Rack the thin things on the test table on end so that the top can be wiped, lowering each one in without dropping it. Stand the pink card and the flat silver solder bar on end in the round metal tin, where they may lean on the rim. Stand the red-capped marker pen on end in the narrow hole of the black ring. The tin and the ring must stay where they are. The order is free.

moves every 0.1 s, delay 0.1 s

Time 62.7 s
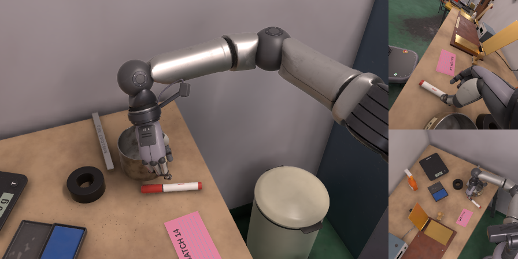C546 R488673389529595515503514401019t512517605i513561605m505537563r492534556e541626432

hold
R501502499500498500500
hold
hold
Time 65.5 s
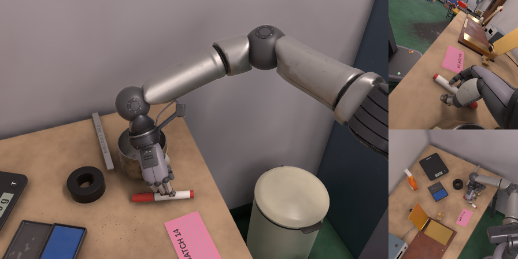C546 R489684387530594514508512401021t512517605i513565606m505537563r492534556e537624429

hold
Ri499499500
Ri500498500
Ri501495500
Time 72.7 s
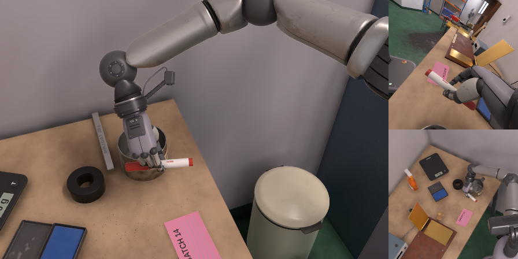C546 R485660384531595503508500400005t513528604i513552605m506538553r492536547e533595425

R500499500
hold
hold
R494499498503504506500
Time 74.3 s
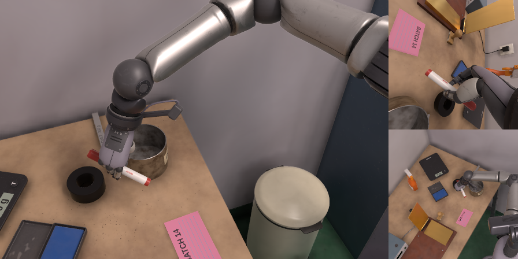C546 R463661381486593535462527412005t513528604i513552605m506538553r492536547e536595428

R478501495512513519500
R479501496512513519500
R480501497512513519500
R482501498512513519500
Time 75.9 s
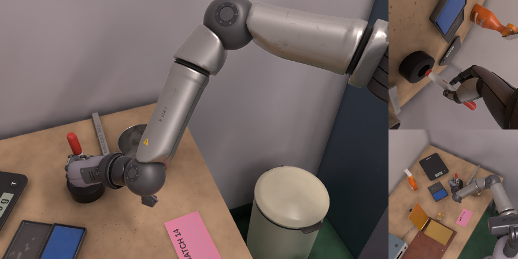C546 R443663388468535588407505464005t513528604i513552605m506538553r492536547e516593399

Re493502479
hold
R501499500
hold
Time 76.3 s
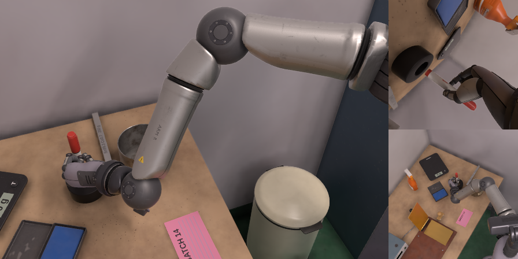C546 R442663389470530591405500468005t513528604i513552605m506538553r492536547e514593394

hold
R501515501e496507488
R500530502e494512475
R500536502e493517469
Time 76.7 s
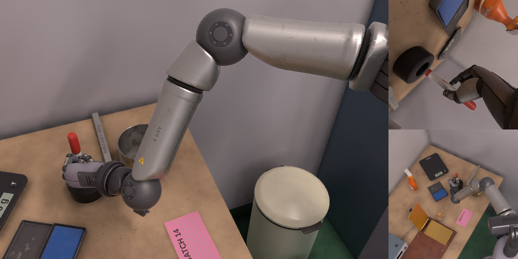C546 R442667390470530591405501469005t513528604i513552605m506538553r492536547e513595391

R500530500e495514472
R501518499t501509497i502491497r500501500e497509481
Ri501492498
hold
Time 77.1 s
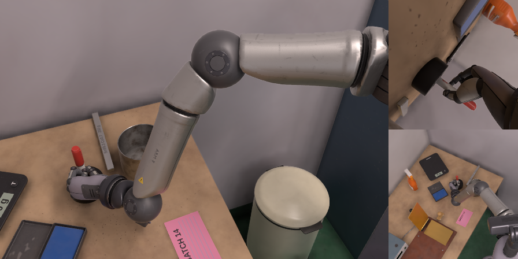C546 R442675390470530591405500468005t513528604i513552605m506538553r492536547e512598384

hold
Rt501508498
hold
Rt501504499i501495499
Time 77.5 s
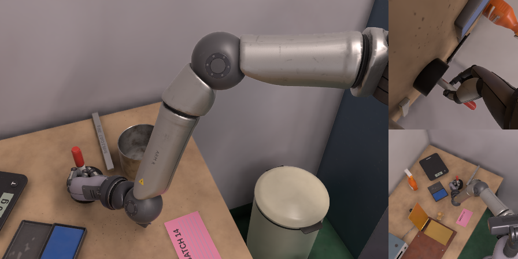C546 R442675390470530591405500469005t513528604i513553605m506538553r492537547e512598384

Rt500501500i500501500
Rt500499500i500502500
Rt500497500i500503500
Rt500496500i500503500
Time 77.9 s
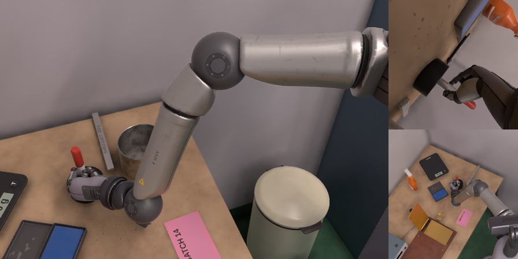C546 R442675390470530591405500468007t513527605i513555605m506538553r492537547e512598384

Rt500491500i500507500m500499502r500499502
Rt500492500m500499506r500499504
Rt500494500m500498506r500499504
Rm500500505r500499505
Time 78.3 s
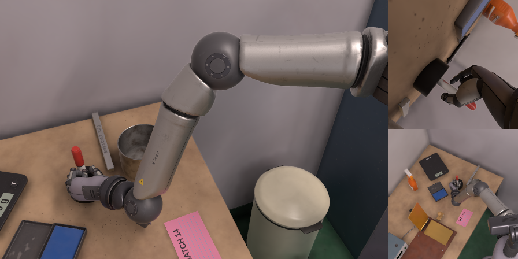C546 R442675390470530591405500468018t513519605i513561605m506537557r492536550e512598384

Rm500500504r500499504
Rr500499504
Rr500499502
R504497489e499496491
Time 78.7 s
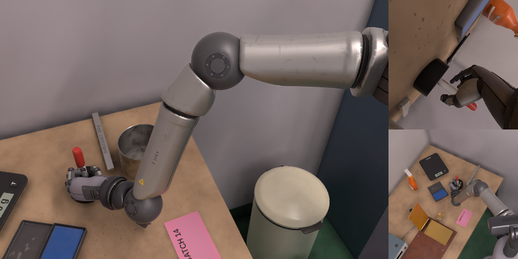C546 R442675390470530591405500468020t512517605i513562605m506536562r492534555e512598384

R511494469e498492478
R514493461m500500501
R512494469
hold
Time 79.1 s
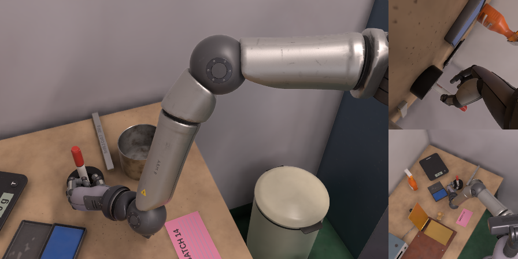C546 R445673380470530591405500468020t512517605i513562605m506536562r492534555e511596378

R503498495500501500500
hold
hold
hold
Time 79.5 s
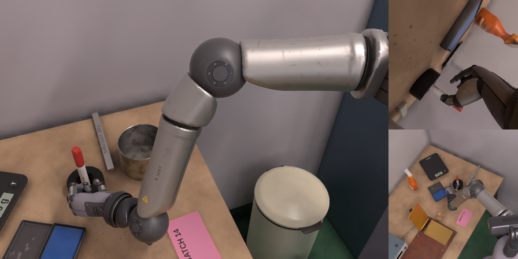C546 R446673379471530591405500469020t512517605i513562605m506536563r492534555e511596377

hold
R510479506496500499500
R520459512491500497500
R529443517486500496500e516443565
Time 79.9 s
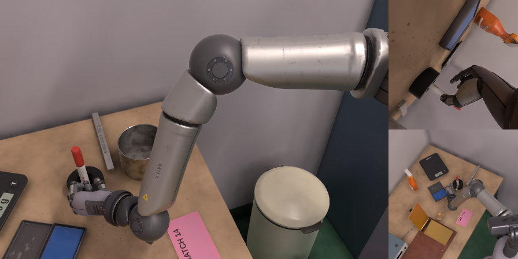C546 R447669381471533590405500469020t512517605i513562605m506536563r492534555e511591381

R533439520484500495500
R529446525483500494500
R522455531482500493500
R511470538481499493500
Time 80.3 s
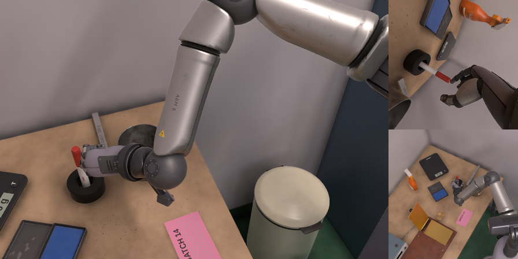C546 R456653387473548583405500469020t512517605i513562605m506536563r492534555e518578399

R503483542479499493500e545504566
R496493546478499493500e539490543
R492497550477499492500e530465515
R490500554477500492500e520456498
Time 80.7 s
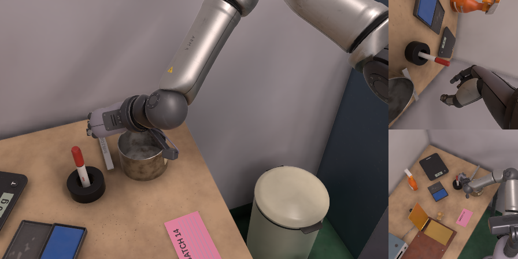C546 R456649402477570567406501467020t512517605i513562605m506536563r492534555e534573422

R488504556478501493500e512463491
R487516549479501494500e499483489
R485531538481500494500e487506490
R484546527483499494500e480526494
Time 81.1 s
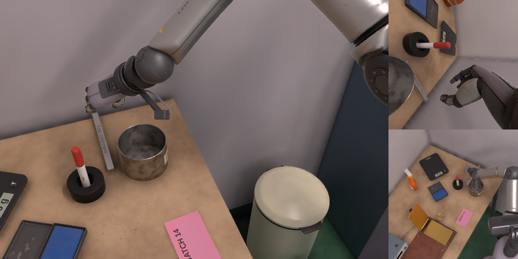C546 R453654418483585549405500468020t512517605i513562605m506536563r492534555e535565419

R483557519485499495500e476543497
R484560515487499496500e477551498
R486557515489500496500e478550493
R488550514490500497500e479545486
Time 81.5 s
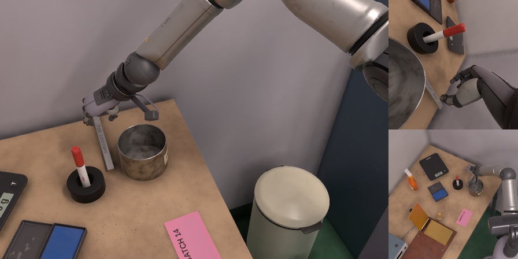C546 R447672423488593535406501467020t512517605i513562605m506536563r492534555e528579417

R492534509e483531486
R496519504
R500507500498500500500
hold
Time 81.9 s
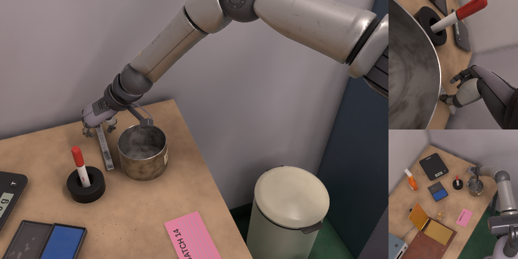C546 R445681425490595530406500467020t512517605i513562605m506536563r492534555e523586413

hold
hold
R501507499
R501514499
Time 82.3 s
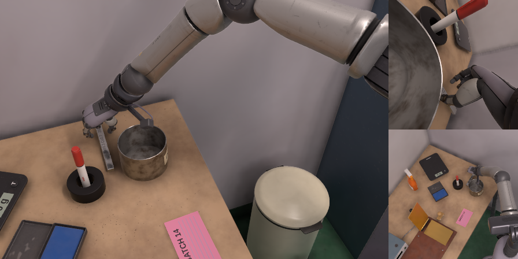C546 R445681425489595529406500467020t512517605i513562605m506536563r492534555e524587414

R501518499
R501516500
hold
R501504500500500500500
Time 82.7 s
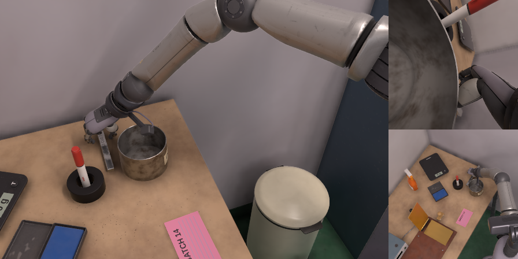C546 R445687425490595529406500467020t512517605i513562605m506536563r492534555e523592414

hold
hold
hold
Rt500505500i500495500
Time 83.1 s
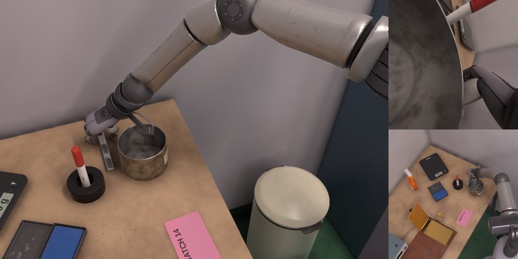C546 R445687425490595529406500467020t512517605i513562605m506536563r492534555e523592414

hold
Rt500505500i500494500
Rt500505500i500494500
Rt500505500i500494500
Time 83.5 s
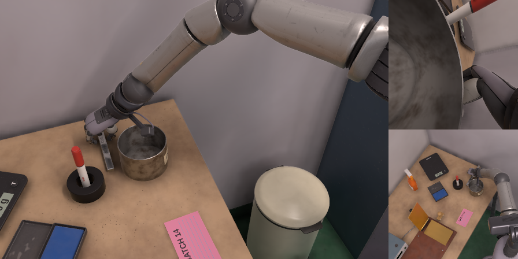C546 R445687425490595529406500467011t512522605i513556606m506536563r492534555e523592414

Rt500504500i500494500
Rt500505500i501493500
Rt500501500i501493500
Rt500502499i500496499
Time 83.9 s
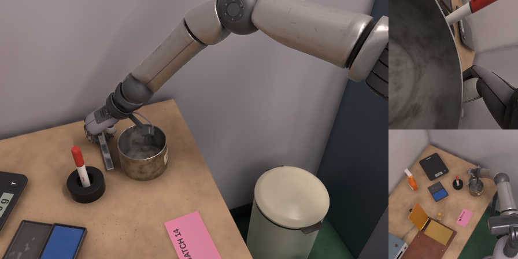C546 R445687425489595529406500467006t512526605i513551607m506536563r492534555e523592414

Rt501507498i502492497m500500499r500500499
Rt501512496i502489495m500500497r500500497
Rt501513496i502488495
Rt501511497i501490497m500500497r500500498
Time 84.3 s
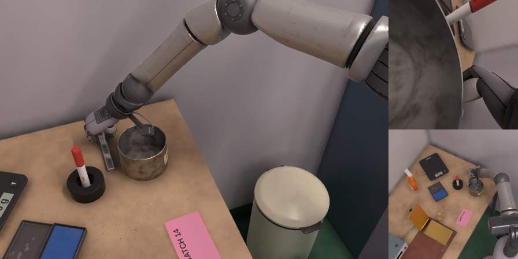C546 R445687425490595529406500467004t513526604i513550605m506536560r492534553e523592414

Rt501507498i501494498m500500497r500500498
Rt501505499i501495499r500500498
Rm500500497
Rr500501499
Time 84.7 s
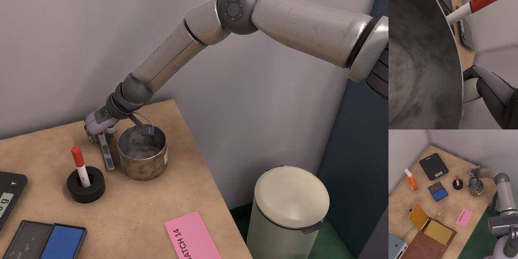C546 R445687425490595529406500467005t513526605i513550606m506536557r492534551e523592414

R501500499
Rt500506498
hold
Rt501508498i501494498
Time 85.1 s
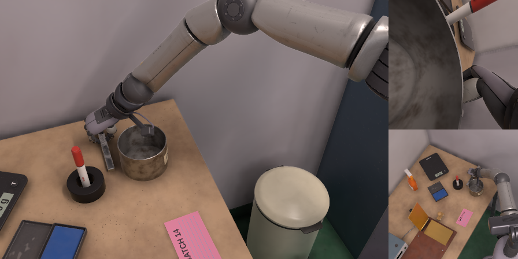C546 R445687425489595529406500467005t513526604i513550606m506537556r492535550e523592414

Rt501512497i502489496m500501499r500501499
Rt501515496i502487495r500501498
Rt501516495i502485494m500501498
Rt502517494i503484494r500501498
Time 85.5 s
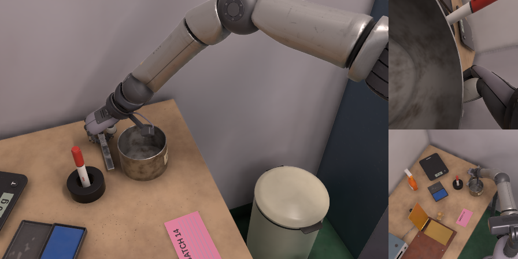C546 R445687425489595529406500467005t513527604i513550605m506538555r492536549e523593414

R501496499m500500498
R501490499
R502478498497501500500i502483493
R503462497491503500500t501515495i501484494
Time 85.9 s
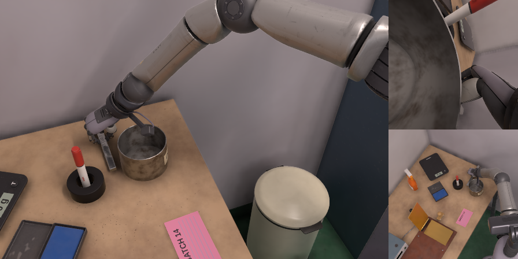C546 R445685425490595529406500467004t513527604i515550606m506538553r492537547e523590414

R505449497484506501500t502516494i501483493
R507440498480508501500e506452492
R509440499477510501500e510455495
R511444498477510501500
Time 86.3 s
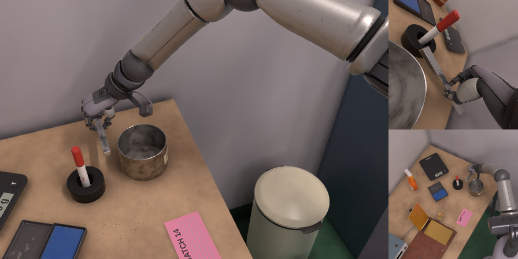C546 R447669423490599510404493474004t513527604i514550606m506538553r492537547e525576412

R514452495476511501500
R516460492476510501500
R518466489475510501500
R519471488476510501500e512479500
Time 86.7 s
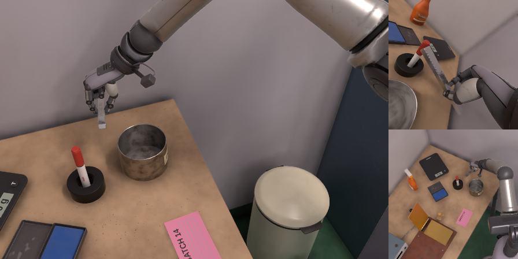C546 R451656421488598485402486488004t513527604i514550606m506538553r492537547e530566412

R519473487476510501500e508481494
R519475486476510501500e504482489
R518476486475510501500e502484487
R518478487475509502500e500487487
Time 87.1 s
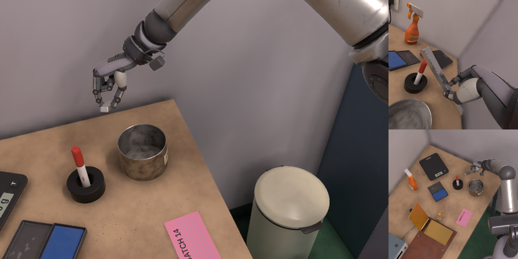C546 R456648416484591461401484503004t513527604i514550606m506538553r492537547e532560410

R518482488476509502500e498491487
R517486489476509502500e496495487
R516489489476510501500e496499492
R515493490476510501500e495502496
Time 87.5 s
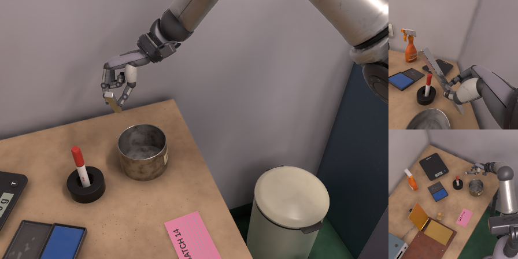C546 R461643411477577441403484518004t512527604i514550606m506538553r492537547e532557406

R514496490476510501500t504516495e497505501
R514499491475510501500e499508508
R514502491475510501500e499510510
R514502491475509501500e498511509
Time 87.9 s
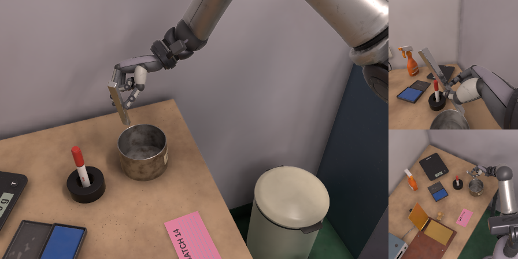C546 R465642408469558425406490532004t513527604i514550606m506538553r492537547e531559407

R514503491476509502500e498512510
R514503490476509502500e499513512
R511502491480508501500e499511510
R507501494487505501500e499507506
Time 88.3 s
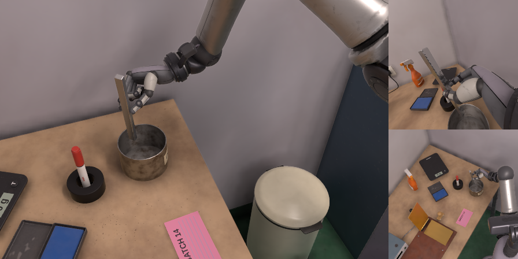C546 R469642405460537416410498543004t513527604i514550606m506538553r492537547e531562410

hold
R502499498498501500500
hold
hold
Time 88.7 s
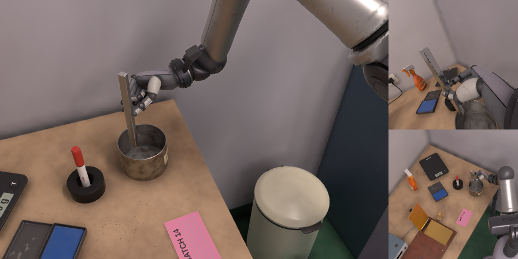C546 R470642404458532415411500545004t513527604i514550606m506538553r492537547e530563411

R500516498
R499534496500501500500
R498549494
R497552493
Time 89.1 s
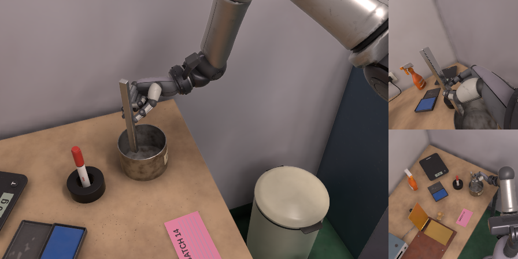C546 R469651403457532416411500545004t513527604i514550606m506538553r492537547e529570414

R498544494
R499533496
R500519498
R501509499
